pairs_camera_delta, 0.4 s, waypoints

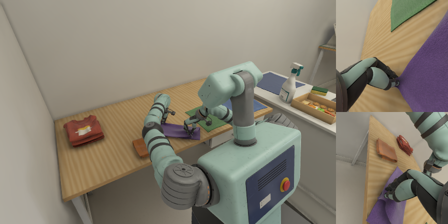R 120 113 1079, 3 83 56, -98 -10 20, 0, tips 13 30 105, 18 44 106, 7 43 105. L -29 60 1221, -21 87 44, -28 38 -88, 0, tips 13 -31 105, 18 -43 105, 4 -39 106. Base. Camera 1523, -4 -84 -55

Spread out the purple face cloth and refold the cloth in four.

R: position x=+8 y=-27 z=+7 rotation rx=+4.1 ry=-1.9 rz=-2.1 grip=-1 thumb thumb_x=+4 thumb_y=+36 thumb_z=-20 index index_x=-3 index_y=-26 index_z=-14 middle middle_x=-2 middle_y=-9 middle_z=-5 | L: position x=+0 y=+0 z=+0 thumb thumb_x=+4 thumb_y=-35 thumb_z=-20 index index_x=-2 index_y=+23 index_z=-13 middle middle_x=+1 middle_y=+12 middle_z=-8 | base forward=+0 left=+0 turn_left=+0.0
